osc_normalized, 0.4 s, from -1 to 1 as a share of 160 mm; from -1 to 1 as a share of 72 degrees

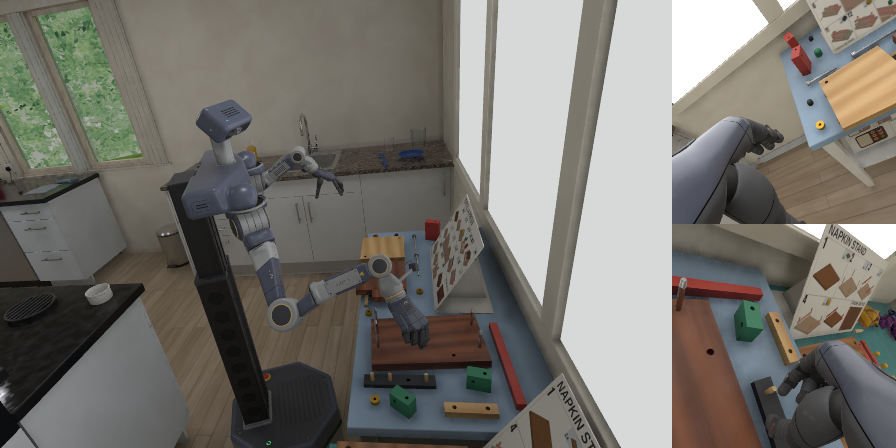R 475 -527 109, 0 -1 -100, 38 -92 1, 12, tips 15 28 124, 15 66 125, 7 43 74, -10 40 66, -21 39 60. L 410 364 245, 0 0 -100, -98 17 0, 96, tips 15 12 123, 21 -106 124, 4 -106 125, -13 -107 122, -28 -104 102. Base. Camera 194 -1287 887, 12 89 -43, 97 -20 -13

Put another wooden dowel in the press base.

[0.009, -0.013, -0.012, 0.002, 0.001, 0.000, 0.76, 0.000, 0.000, 0.000, 0.000, 0.000, 0.000, 0.000, 0.000, 0.000, 0.000, 0.000, 0.000, 0.000, 0.000, 0.000, 0.011, -0.014, 0.000, 0.002, 0.001, 0.000, -1.00, 0.000, 0.000, 0.000, 0.000, 0.000, 0.000, 0.000, 0.000, 0.000, 0.000, 0.000, 0.000, 0.000, 0.000, 0.000, -0.001, 0.005, 0.000]
